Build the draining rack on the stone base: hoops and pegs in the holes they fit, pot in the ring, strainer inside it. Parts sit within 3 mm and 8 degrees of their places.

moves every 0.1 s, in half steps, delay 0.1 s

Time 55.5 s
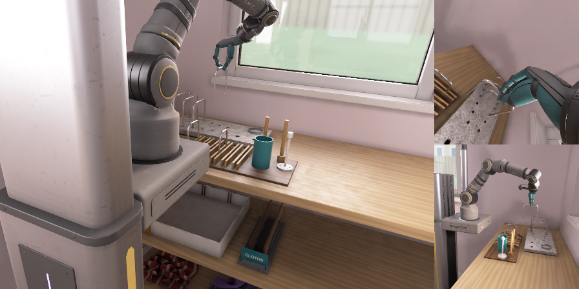C521 R504528509490599509408488537002t513532604i518547604m504546602e488473437

R451500603
R457500590
R468500567
R479502544503502500500
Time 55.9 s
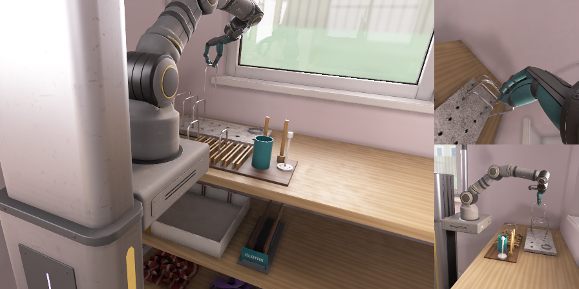C521 R496528526490599510408487537002t513532604i518547604m504546602e488482446

R489500523
hold
hold
hold
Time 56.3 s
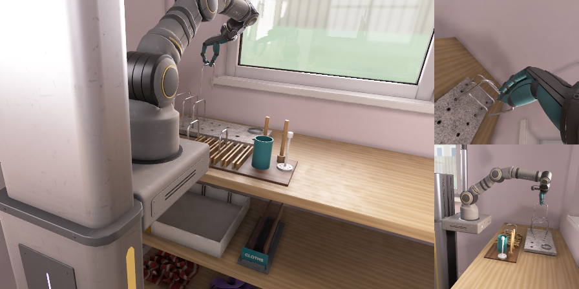C521 R494528529490599511408487537002t513532604i518547604m504546602e488484448

hold
hold
hold
R504498499
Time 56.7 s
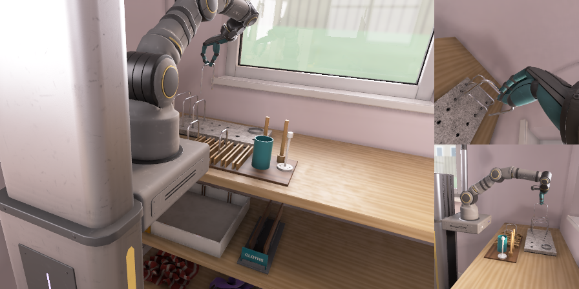C521 R494528529490599511408487537002t513532604i518547604m504546602e488484448

hold
hold
hold
hold
